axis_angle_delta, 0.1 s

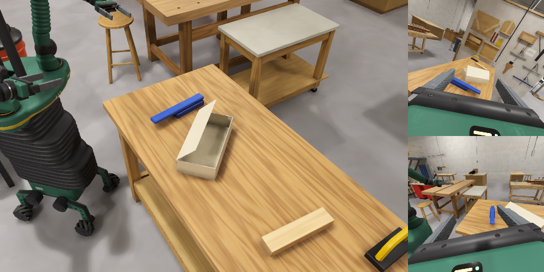R 435 -273 453, 36 90 -25, 93 -32 17, 110. L 418 397 402, 88 -47 -13, -43 -87 23, 110. Base. Camera 1273 -1199 1223, -17 70 -70, 97 25 1

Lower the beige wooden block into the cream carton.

right position: 0.0 0.1 0.0; rotation: 0.98 -0.17 -0.11 0.1
left position: 0.0 0.1 0.0; rotation: -0.54 0.03 -0.84 0.1
base: 0.8 -1.0 0.5
